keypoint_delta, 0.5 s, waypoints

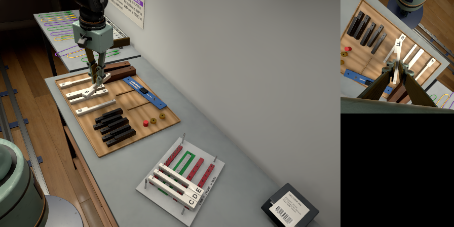R -234 601 804, -3 100 2, -90 -4 43, 11. Base. Camera 732, 9 69 72, 99 -13 0

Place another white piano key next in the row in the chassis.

R615500382505500510508502478 B500500500
